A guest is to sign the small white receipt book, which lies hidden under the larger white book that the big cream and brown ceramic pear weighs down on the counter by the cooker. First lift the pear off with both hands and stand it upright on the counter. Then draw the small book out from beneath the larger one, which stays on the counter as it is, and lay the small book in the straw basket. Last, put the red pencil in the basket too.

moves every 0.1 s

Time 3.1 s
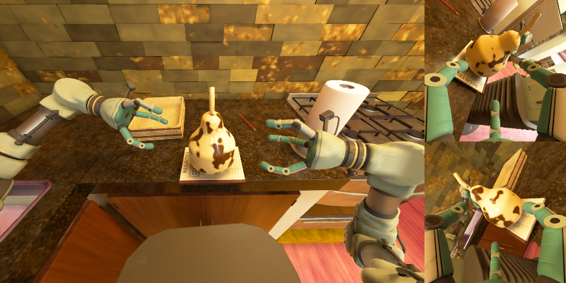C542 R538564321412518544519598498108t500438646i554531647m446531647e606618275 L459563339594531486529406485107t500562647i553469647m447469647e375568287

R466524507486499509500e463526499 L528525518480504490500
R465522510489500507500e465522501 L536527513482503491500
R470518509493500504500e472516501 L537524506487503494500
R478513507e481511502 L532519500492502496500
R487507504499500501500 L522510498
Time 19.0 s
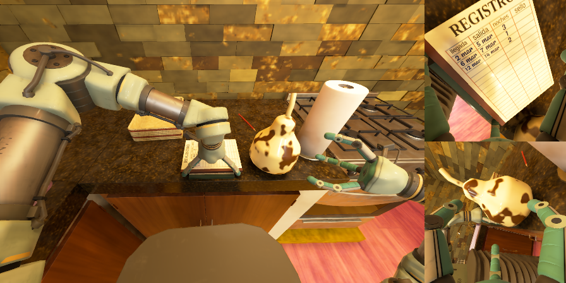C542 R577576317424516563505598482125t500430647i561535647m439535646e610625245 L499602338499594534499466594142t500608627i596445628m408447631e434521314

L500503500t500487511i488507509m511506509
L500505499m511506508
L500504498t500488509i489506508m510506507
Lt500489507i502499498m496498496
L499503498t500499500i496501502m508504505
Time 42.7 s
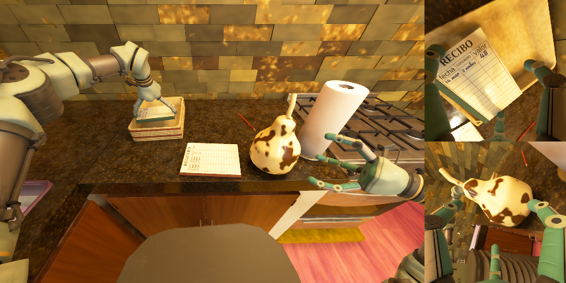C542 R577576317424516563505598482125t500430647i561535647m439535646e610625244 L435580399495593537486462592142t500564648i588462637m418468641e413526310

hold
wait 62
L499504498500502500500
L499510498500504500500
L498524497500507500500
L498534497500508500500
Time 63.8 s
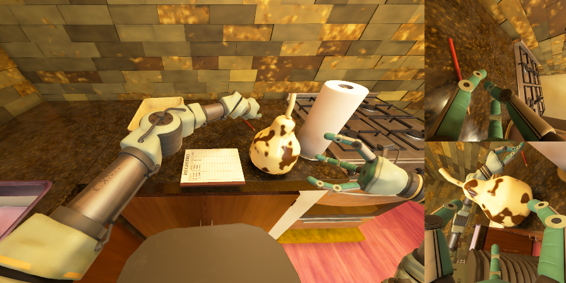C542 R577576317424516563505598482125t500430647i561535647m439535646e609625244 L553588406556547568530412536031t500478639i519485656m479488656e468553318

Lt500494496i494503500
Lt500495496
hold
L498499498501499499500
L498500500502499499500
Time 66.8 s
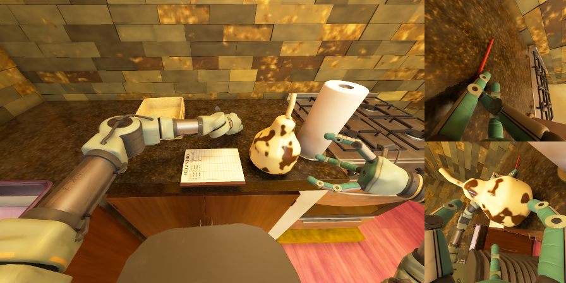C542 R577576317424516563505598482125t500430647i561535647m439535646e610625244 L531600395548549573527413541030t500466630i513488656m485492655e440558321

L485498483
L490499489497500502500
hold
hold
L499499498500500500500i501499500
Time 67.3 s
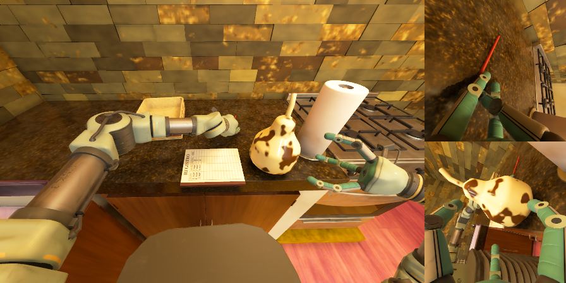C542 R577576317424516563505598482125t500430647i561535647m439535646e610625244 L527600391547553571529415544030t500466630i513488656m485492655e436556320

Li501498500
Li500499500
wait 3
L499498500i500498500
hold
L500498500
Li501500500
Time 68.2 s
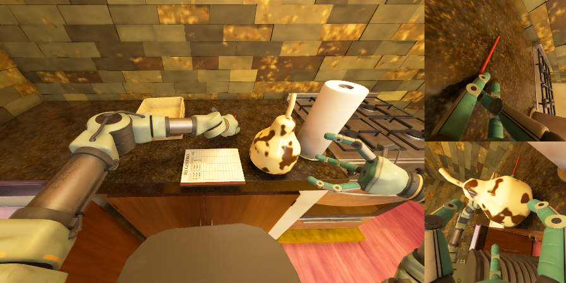C542 R577576317424516563505598482125t500430647i561535647m439535646e610625244 L527600391547553571529415544030t500466630i512487655m485492655e436556320

Li500501500
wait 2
L499495499
L499491500e502492501
L500488505500499500500
L500488512501498500500
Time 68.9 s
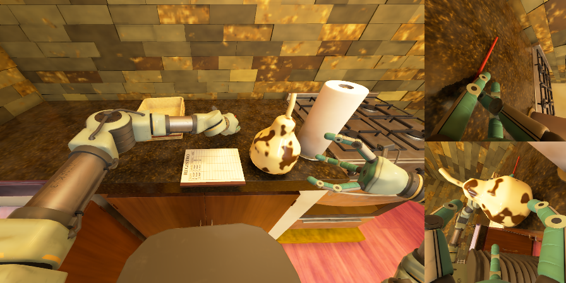C542 R577576317424516563505598482125t500430647i561535647m439535646e610625244 L527598392547553571529415544030t500466630i512488655m485492655e437554320

L501491522501496499500
L502494530502495499500
L502496533502495499500
L503498531502495499500
L501500522502496499500
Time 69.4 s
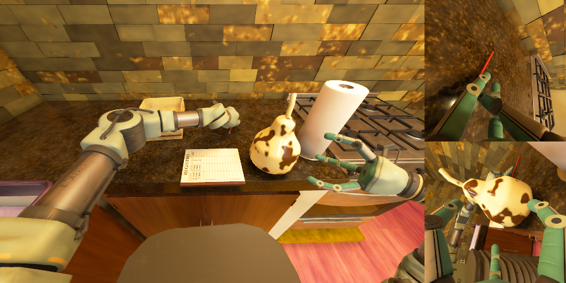C542 R577576317424516563505598482125t500430647i561535647m439535646e610625244 L528596402543552574526414544030t500466630i512488655m485492655e444554321

L500502513
L499504506
L499504502
L499504499
L499503495
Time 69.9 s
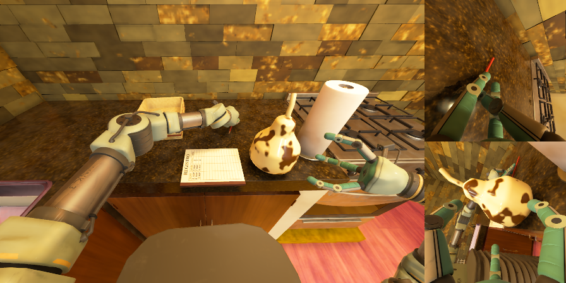C542 R577576317424516563505598482125t500430647i561535647m439535646e610625244 L528598407542550576524414544030t500466630i512488655m485492655e448557321

L497501489
L494500482
L491499476e481497500
L489499471e479495500
L489499469
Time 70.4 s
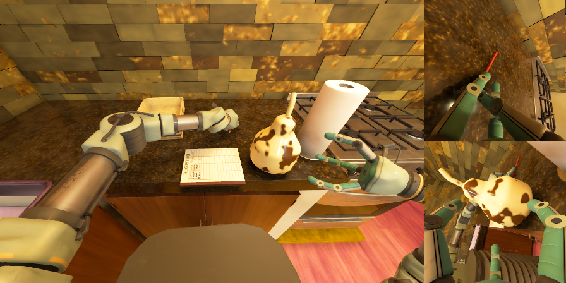C542 R577575317424516563505598482125t500430647i561535647m439535646e610625245 L526598401542550576524413544029t500467631i512488655m485492655e442556321

L489498468
L490499468e482493499
L491499469e489479499
L494498475e500463499
L494498483e510452498
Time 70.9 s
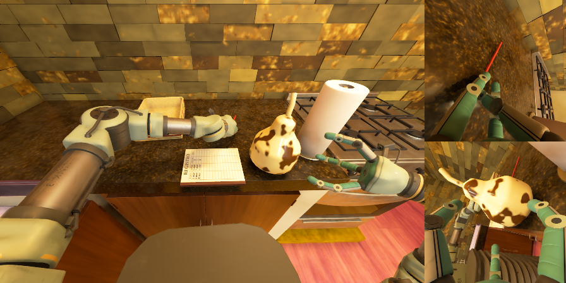C542 R577575317424516563505598482125t500430647i561535647m439535646e610625244 L523599389542550576524413544029t500467631i512488655m485492655e435550320

L495498491t500499499e512461498
hold
hold
hold
hold
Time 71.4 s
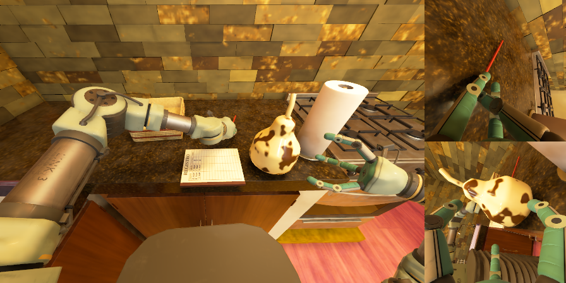C542 R577576317424516563505598482125t500430647i561535647m439535646e609625244 L522599387542550576524413544030t500466629i512488655m485492655e437540320

hold
L501496501
L504493505500501500500
L507491512500503500500
L510491518500504499500
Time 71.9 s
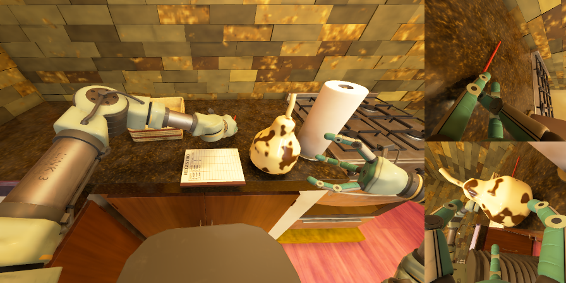C542 R577576317424516563505598482125t500430647i561535647m439535646e610625244 L524598389543550575525414544030t500466629i512488655m485492655e438540320

L513493527500504500500
L516495534500504500500
L518497539500504500500e539507501
L518497540500504500500
L516497536501504499500
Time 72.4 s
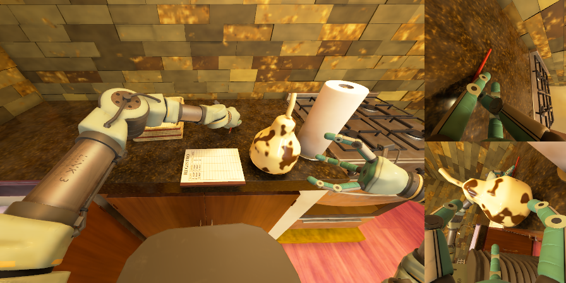C542 R577576317424516563505598482125t500430647i561535647m439535646e610625244 L531597403547551572528414543030t500466630i512488655m485492655e449541320

L514495532501503499500e539514497
L512495527501503499500e535520497
L511497524e534529497
L509501520501502499500
L506507513
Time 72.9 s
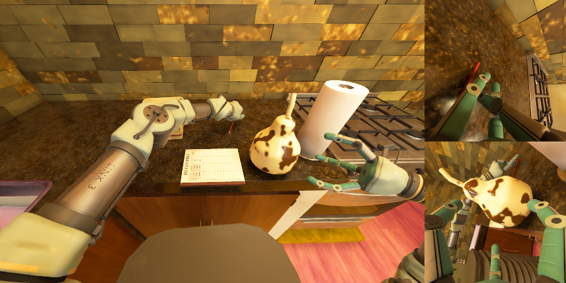C542 R577576317424516563505598482125t500430647i561535647m439535646e609625244 L536596415550550571529413541030t500466630i512488655m485492655e463549319

L501511506
L494511502500500500500
L486507501
L478503502499499501500
L472501504499498501500
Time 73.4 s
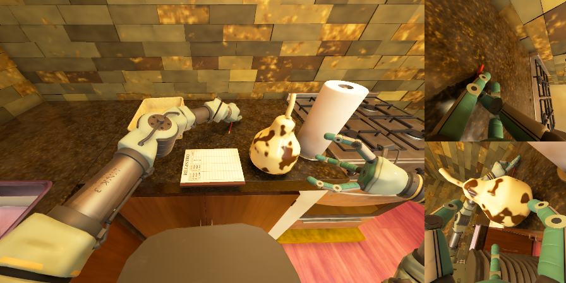C542 R577576317424516563505598482125t500430647i561535647m439535646e609625244 L532600418549551571529414542030t500466630i512488655m485492655e464556319

L469500503498498501500
L467499502499498501500
L467498499498498501500
L466498497499498501500
L466498494498497501500
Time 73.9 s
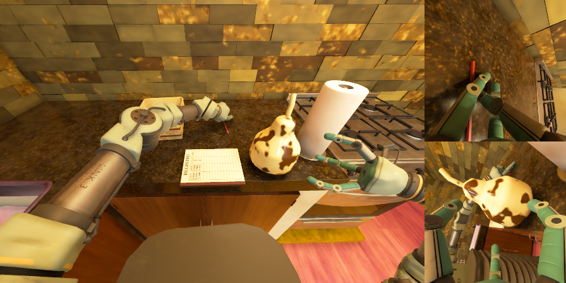C542 R577576317424516563505598482125t500430647i561535647m439535646e609625244 L520601419547553571529415544030t500466630i512488655m485492655e454553320

L467499491498497501500
L468498487498497501500
L469499484498498501500e467487500
L470498482498498501500
L471499480498498501500
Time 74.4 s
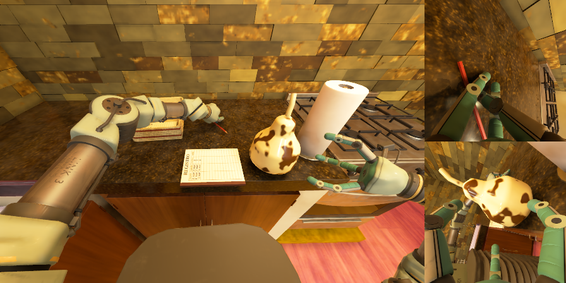C542 R577576317424516563505598482125t500430647i561535647m439535646e610625244 L508600415543556571529417548030t500466630i512488655m485492655e441546320

L473499477498497501500
L475499475498497501500
L477499473498497501500
L480498473
L484499476499498501500
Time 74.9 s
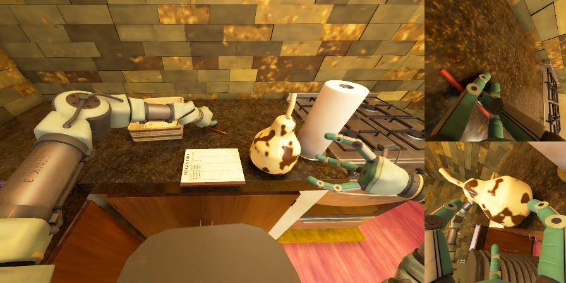C542 R577576317424516563505598482125t500430647i561535647m439535646e610625244 L498601406540558571528418551030t500466630i512488655m485492655e427542318

L488498480
L492499487499499501500
hold
hold
hold
hold
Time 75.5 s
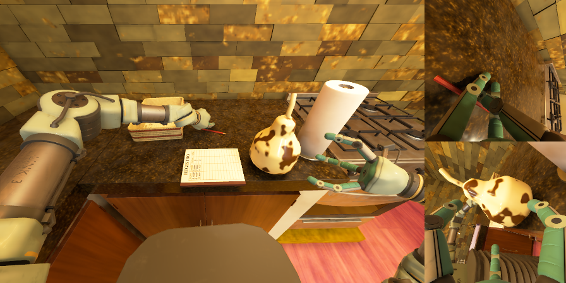C542 R577576317424516563505598482125t500430647i561535647m439535646e610625244 L496601402538559571528419552030t500466630i512488655m485492655e423541317

L499494499
L500489499e506490500
L500485498497499501500
L500483496494498503500
L499484492489497505500
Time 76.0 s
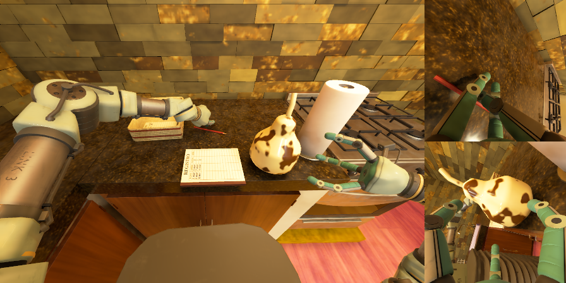C542 R577575317424516563505598482125t500430647i561535647m439535646e610625244 L496597402537562569529422555030t500466630i512488655m485492655e425536317

L498486488485497507500
L497488485481496508500
L498489483479496509500
L498490482478495510500
L500490481477495510500
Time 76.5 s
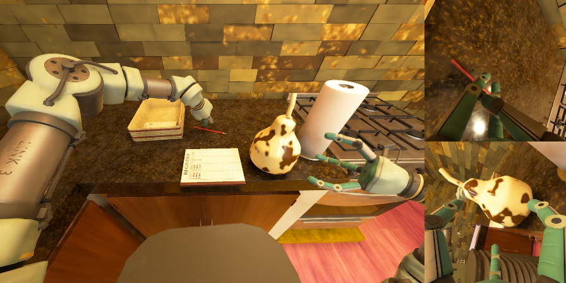C542 R577575317424516563505598482125t500430647i561535647m439535646e610625244 L495593396524582552533442575030t500466630i512488655m485492655e433525315

L499491481478496510500
L499490481478496509500
L499491483481496508500
L499492486484497506500
L499494489488498505500
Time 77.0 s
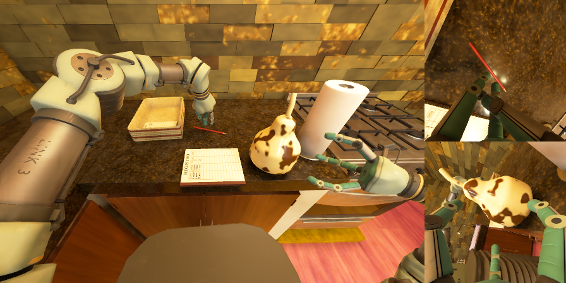C542 R577575317424516563505598482125t500430647i561535647m439535646e610625244 L494590389512595529534468589030t500466630i512488655m485492655e444523316

L499496492492498503500
hold
L499498497498499501500
hold
hold
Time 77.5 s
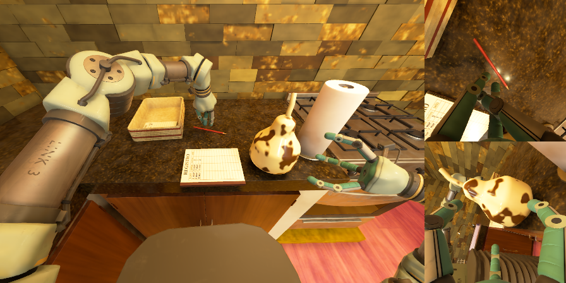C542 R577575317424516563505598482125t500430647i561535647m439535646e610625244 L494590388509597524533474591030t500466630i512488655m485492655e449524316

hold
hold
Lt500506505i503498501m497499501
Lt500530520i518491502m483490502
Lt500561526i538481499m464479499
Lt500586516i547477493m458475494
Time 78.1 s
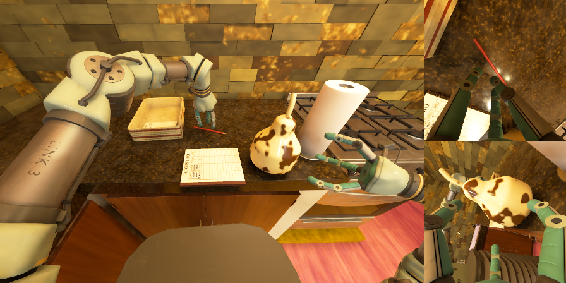C542 R577575317424516563505598482125t500430647i561535647m439535646e610625244 L494590388509597524533474591050t500510654i537476657m462478657e449524316

Lt500584498i542480489m460476489
hold
Lt500526491
hold
Li502499499
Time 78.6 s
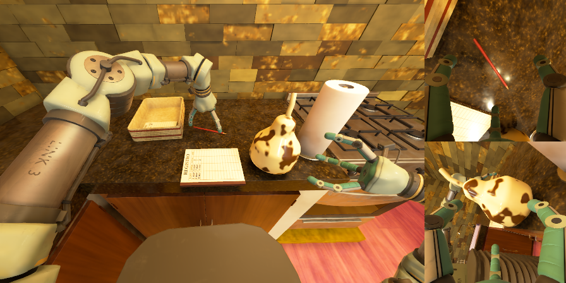C542 R577575317424516563505598482125t500430647i561535647m439535646e610625244 L494590388509597524533474591142t500581647i570460647m429459647e449524316

L499501498t500492500i493504500m507504500
L499506499t500485500i489506500m510506500
L500511501500499500500i490505500m510506500
L500515502t500492499i491505499m509505499
L501518503t500496500i491505500m509505500
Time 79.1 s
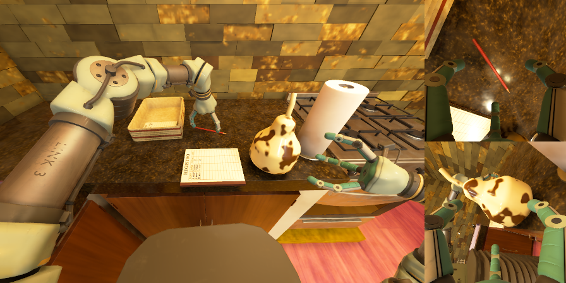C542 R577575317424516563505598482125t500430647i561535647m439535646e610625244 L494593389509597524532474591118t500566646i558466647m442466647e449526316

L501519502500499500500t500496500i490506500m510506500
L500518502t500495500i490506500m510506500
L500516501501498500500t500494500i490506500m510506500
L500515501t500492500i490506500m510506500
L500514500t500492500i490506497m510506497
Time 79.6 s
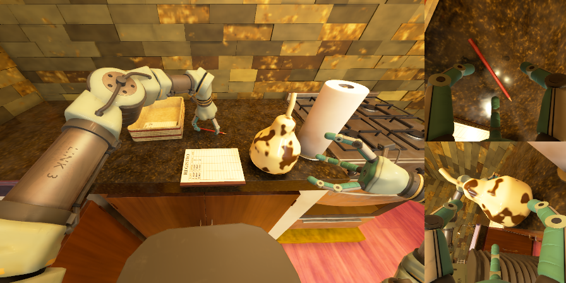C542 R577575317424516563505598482125t500430647i561535647m439535646e610625244 L495600390508597524531474592089t500557647i543475647m457475647e451531318

L499513499t500491500i490506492m510506493
L499513499t500492500i489506488m510506489
L499512499t500490498i490506489m511506489
L499511499t500488493i490506494m510506493
L499508499t500488490i491505498m509505497
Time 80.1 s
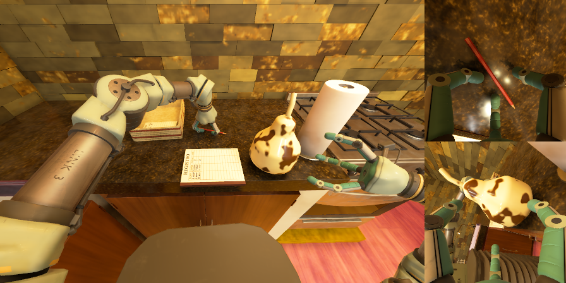C542 R577575317424516563505598482125t500430647i561535647m439535646e610625244 L495606391508597525530474592048t500539642i525486633m475486633e451535318

Lt500488489i495503499m506503499
Lt500490492i497502499m504502499
Lt500492496
Lt500494499
Lt500495500
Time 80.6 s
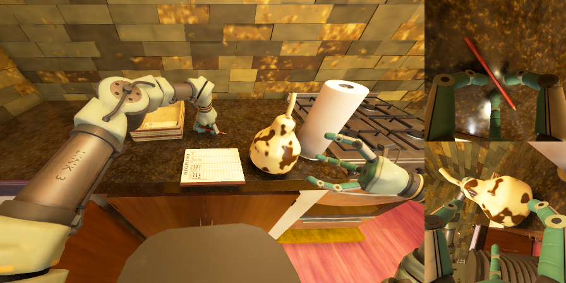C542 R577575317424516563505598482125t500430647i561535647m439535646e610625245 L495607391508597525531474592032t500525633i521488632m480488632e451535319

Lt500503501i493504497m507504497
L499500498t500495500i497502500m503502500
L499500498i497502501m503502501
L499500498i497501502m503501502
Lt500496500i497502501m503502501
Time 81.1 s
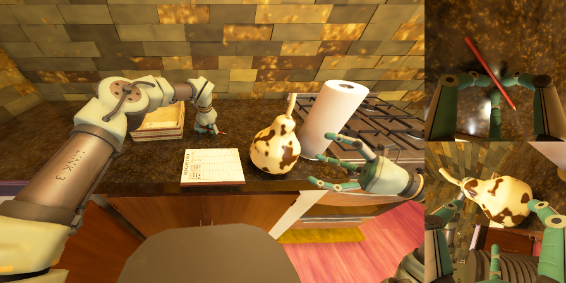C542 R577575317424516563505598482125t500430647i561535647m439535646e610625245 L495607391508597525531474592020t500520633i515492632m485492632e451535319

Lt500496500i496502500m504502500
L499501499t500496500i496502500m504502500
Lt500495499i496502500m504502500
Lt500495500i496502501m504502501
L499500498t500495500i496502501m504502501
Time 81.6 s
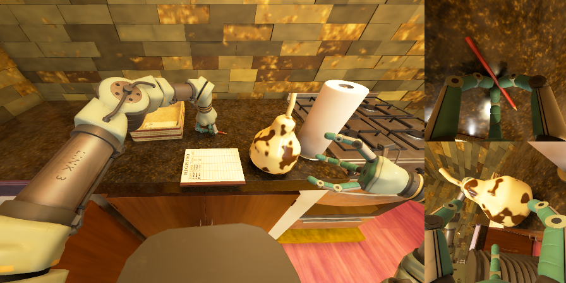C542 R577575317424516563505598482125t500430647i561535647m439535646e610625245 L495608391508597525530474592009t500514633i511494632m490494632e451536319

Lt500501500i496502500m504502500
Li495503499m505503499
L499500498i495503499m505504499
L499498499t500497499i499501499m501501499
L499495499499501500500t500495498i497502497m503502497
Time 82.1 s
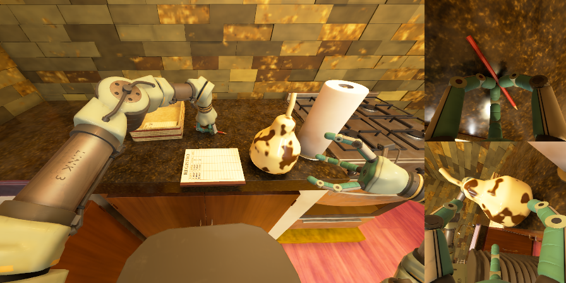C542 R577575317424516563505598482125t500430647i561535647m439535646e610625245 L495607391508597525531474592005t500515633i507496633m493496633e451535319

L499492499i496502496m504502496
L499486498t500495497i495503496m505503496
L499479498t500494497m505504496
L499477498i494504495m506504495
L499479498t500494496
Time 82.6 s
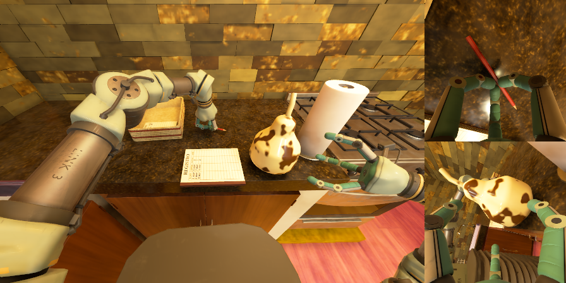C542 R577575317424516563505598482125t500430647i561535647m439535646e610625244 L495602391508597524531475592004t500514633i507496633m493495633e452533318

L499484498
hold
hold
hold
hold
L499496493
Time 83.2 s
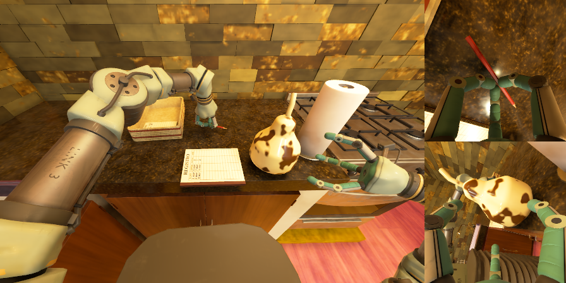C542 R577575317424516563505598482125t500430647i561535647m439535646e610625244 L495599391508597524531475592004t500514633i507496633m493495633e452531318

L499493485
L499487472
L498481458
L495474448501499500500
L489469446501498499500
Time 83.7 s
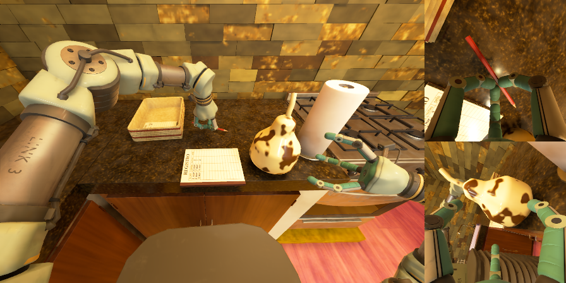C542 R577575317424516563505598482125t500430647i561535647m439535646e610625244 L495593378508597525531474592004t500514633i507496633m493495633e443521314

L476467464503495499500
L463469488504493499500
L455476516505491499500
L453483536505491499500
L454489547505491499500
